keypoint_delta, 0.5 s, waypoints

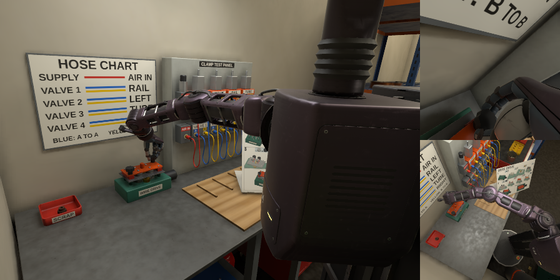R -226 374 924, 1 100 0, 42 0 91, 25, tips 12 20 104, 20 57 105, 6 58 105, -8 34 49, -18 34 43. Base. Camera 497, 1 30 95, 100 -4 0

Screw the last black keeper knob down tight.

R501500499533500485466499518t500493500i500508500m500507500r500500503l500499504 B500500500
